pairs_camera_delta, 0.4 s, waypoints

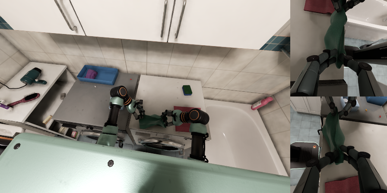R 122 141 689, -55 19 81, 14 -94 31, 2, tips 0 -8 143, 12 11 147, -12 12 146. L -22 129 711, 52 64 56, -14 72 -68, 3, tips 0 9 144, 12 -10 146, -12 -12 145. Base. Head 9 57. Camera 1642, 0 -54 -84

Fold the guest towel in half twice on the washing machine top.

R: position x=+3 y=+0 z=-1 rotation rx=+0.2 ry=+0.1 rz=-0.3 grip=-2 thumb thumb_x=+0 thumb_y=+22 thumb_z=-13 index index_x=+0 index_y=-23 index_z=-12 middle middle_x=+0 middle_y=-18 middle_z=-9 | L: position x=-3 y=+0 z=+0 rotation rx=-0.1 ry=-0.3 rz=+0.1 grip=-3 thumb thumb_x=+0 thumb_y=-24 thumb_z=-14 index index_x=+0 index_y=+20 index_z=-10 middle middle_x=+0 middle_y=+19 middle_z=-9 | head pan=-0.1 tilt=+0.0
